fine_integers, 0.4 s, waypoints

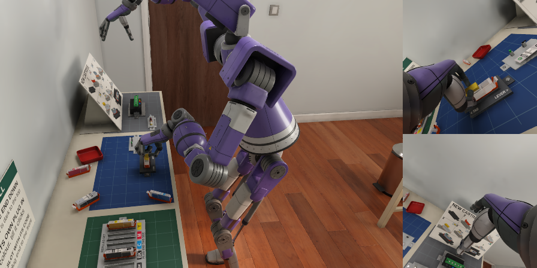R 479 -369 428, 0 0 -100, 100 0 0, 96, tips 15 -12 123, 21 106 124, 4 106 125, -13 107 122. L 385 3 50, 24 9 -97, -97 3 -24, 4, tips 18 -33 107, 18 -59 108, 7 -44 67, -10 -41 59. Base. Camera 360 1001 773, -16 -84 -52, -98 17 4
47949,-36885,42843,22204,22212,28,9600,1493,-1203,12306,2112,10564,12424,394,10633,12532,-1255,10668,12163,38543,281,4994,-20365,20674,-1586,415,1815,-3260,10654,1813,-5905,10822,654,-4445,6654,-976,-4148,5872,0,0,0

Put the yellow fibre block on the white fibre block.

47954,-36883,42836,22205,22212,26,9600,1492,-1200,12307,2112,10562,12425,393,10631,12533,-1256,10666,12164,38455,166,4220,-20408,20804,-1429,42,1714,-3560,10554,1866,-5476,10615,654,-4447,6646,-974,-4099,5942,-4,8,0
